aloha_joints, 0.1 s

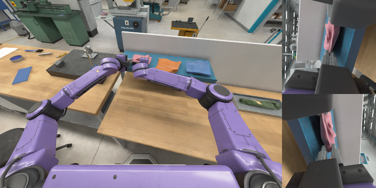R joints 85 17 96 87 -132 -98 23, 688 -30 253, 91 -15 -38, 37 -8 93, 18. L joints 71 37 114 92 -127 -48 -36, 711 77 256, 83 -42 -36, -36 8 -93, 4. Torso joints 760. Base. Head 0 52. Camera 125 0 629, 62 0 -79, 0 -100 0
[1.234, 0.649, 1.996, 1.614, -2.214, -0.830, -0.630, 0.04, 1.480, 0.294, 1.669, 1.518, -2.308, -1.703, 0.403, 0.19, 0.760, 0.000, 0.000, 0.000, 0.002, 0.907]

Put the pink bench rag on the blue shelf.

[1.234, 0.649, 1.997, 1.616, -2.216, -0.831, -0.628, 0.01, 1.481, 0.305, 1.679, 1.569, -2.283, -1.758, 0.430, 0.19, 0.760, 0.000, 0.000, 0.000, 0.003, 0.907]
